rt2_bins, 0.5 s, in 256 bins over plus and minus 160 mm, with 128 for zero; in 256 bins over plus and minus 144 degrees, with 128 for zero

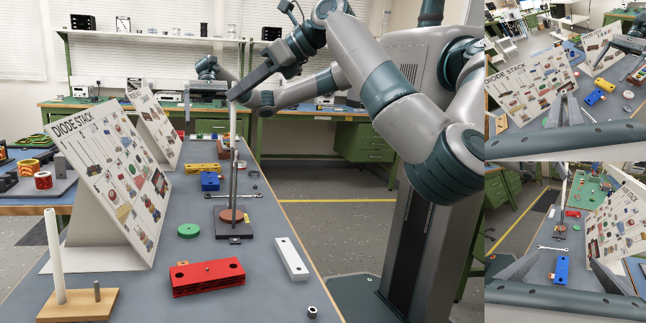R 668 -158 195, 7 77 -63, 100 -8 0, 128. L 654 108 303, 63 -48 -61, -61 -80 0, 12. Camera 820 830 365, -25 -93 -29, -97 24 5

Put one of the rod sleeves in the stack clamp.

0 128 128 128 128 128 128 0 128 128 64 128 128 128 255
